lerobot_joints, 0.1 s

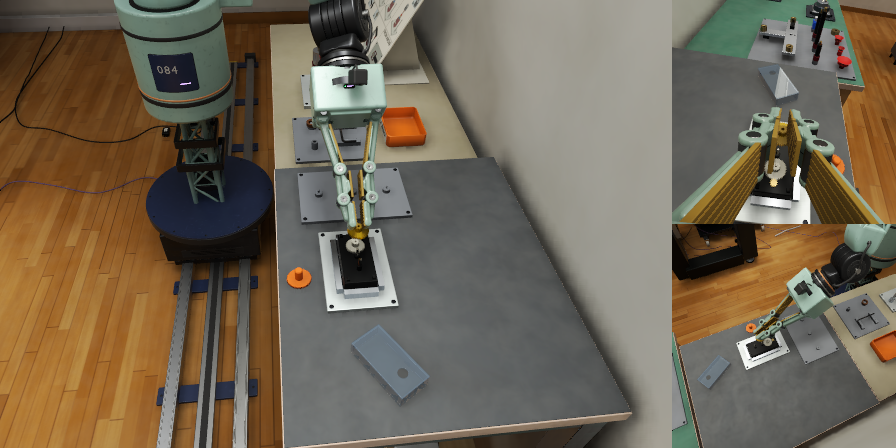R joints -33 47 107 -129 35 -25, 935 418 129, 82 1 -58, 1 -100 0, 9. Torso joints 167. Base. Camera 1499 311 684, -70 9 -71, 11 99 2
{"j1.pos": -33.4, "j2.pos": 46.9, "j3.pos": 106.9, "j4.pos": -129.4, "j5.pos": 34.7, "j6.pos": -24.8, "grip.pos": 5, "t1.pos": 167.1, "forward.pos": 0.0, "left.pos": 0.0, "turn_left.pos": 0.0}

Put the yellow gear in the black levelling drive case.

{"j1.pos": -33.5, "j2.pos": 47.7, "j3.pos": 107.0, "j4.pos": -130.5, "j5.pos": 35.8, "j6.pos": -23.5, "grip.pos": 0, "t1.pos": 167.1, "forward.pos": 0.0, "left.pos": 0.0, "turn_left.pos": 0.0}
